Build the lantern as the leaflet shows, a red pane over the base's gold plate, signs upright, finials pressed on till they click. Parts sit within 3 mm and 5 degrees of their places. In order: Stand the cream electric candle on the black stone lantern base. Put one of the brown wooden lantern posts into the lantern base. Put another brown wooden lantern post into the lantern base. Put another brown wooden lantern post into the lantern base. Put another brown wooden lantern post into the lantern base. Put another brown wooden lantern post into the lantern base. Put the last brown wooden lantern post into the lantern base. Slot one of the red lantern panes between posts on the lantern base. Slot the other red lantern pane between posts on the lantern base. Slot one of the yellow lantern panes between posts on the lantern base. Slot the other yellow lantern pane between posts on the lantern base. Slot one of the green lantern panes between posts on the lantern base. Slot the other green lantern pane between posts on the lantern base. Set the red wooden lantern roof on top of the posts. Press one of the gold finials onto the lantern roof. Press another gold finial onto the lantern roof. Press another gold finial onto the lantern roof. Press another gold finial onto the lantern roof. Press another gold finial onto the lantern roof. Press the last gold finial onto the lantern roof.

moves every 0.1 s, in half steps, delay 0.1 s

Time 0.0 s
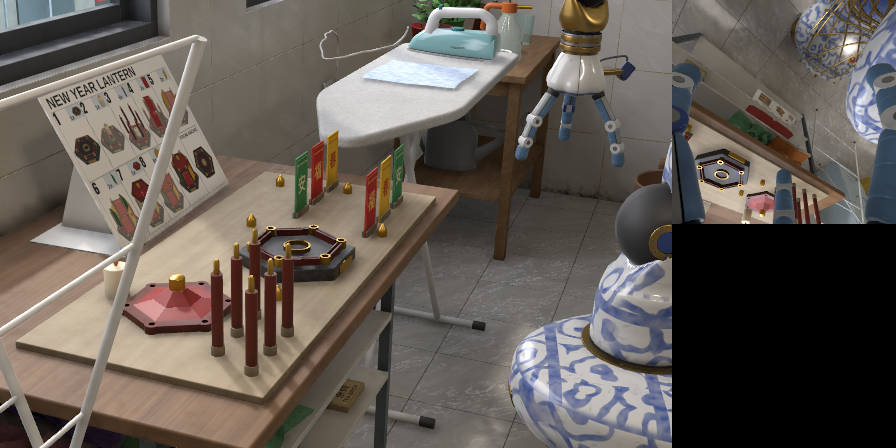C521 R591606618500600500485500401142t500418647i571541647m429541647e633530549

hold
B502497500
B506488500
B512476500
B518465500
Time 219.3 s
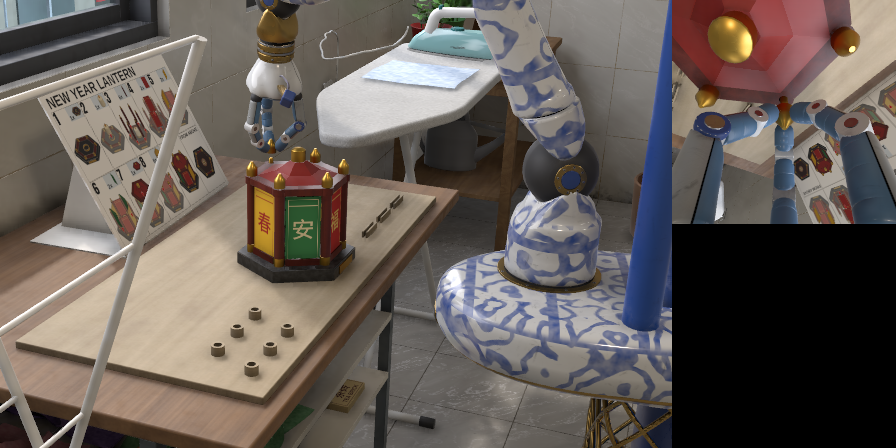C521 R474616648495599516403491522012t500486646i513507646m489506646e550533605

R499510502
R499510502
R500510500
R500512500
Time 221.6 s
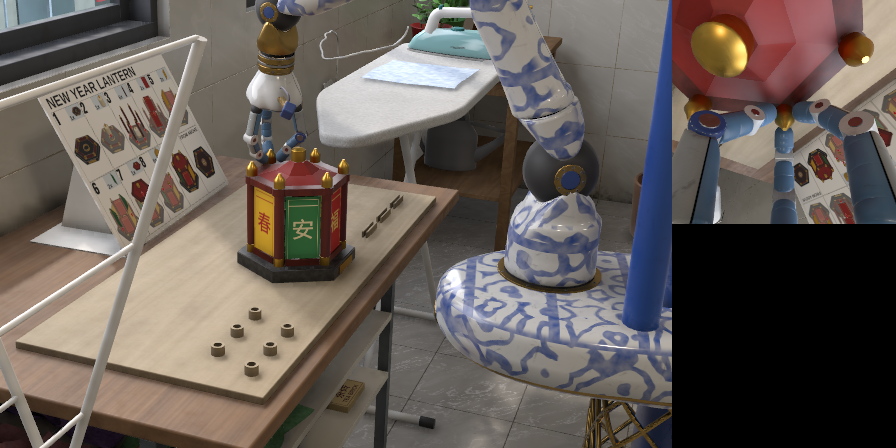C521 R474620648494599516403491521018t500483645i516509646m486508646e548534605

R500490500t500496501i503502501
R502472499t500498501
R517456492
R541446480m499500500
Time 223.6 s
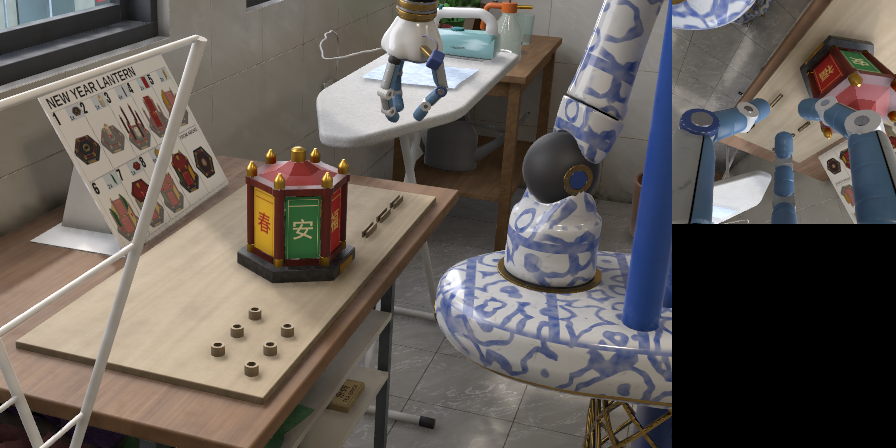C521 R527593621494599515402491520030t500477647i519512647m480511646e612530613

hold
hold
hold
hold
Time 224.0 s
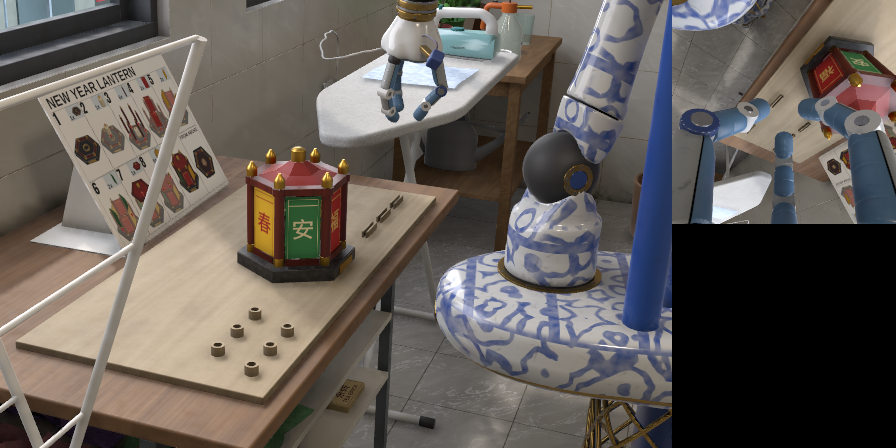C521 R527593621495599515402492520030t500477647i519512647m480511646e612530613

hold
hold
hold
hold
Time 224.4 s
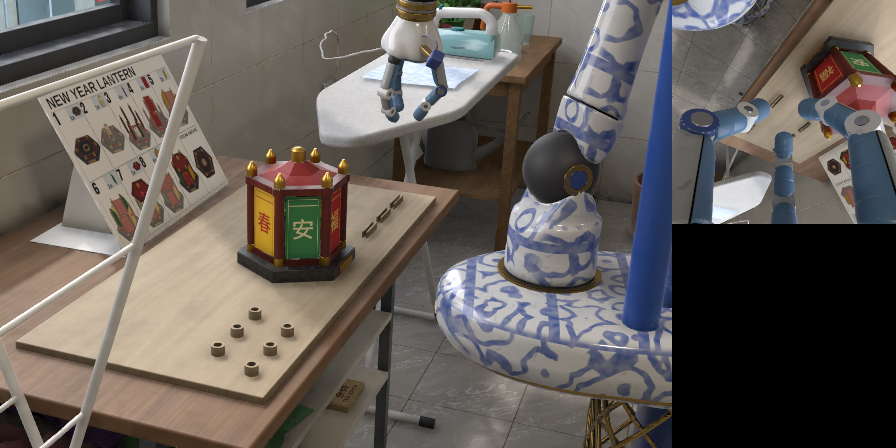C521 R527593621495599515402492520030t500477647i519512647m480511646e612530613

done
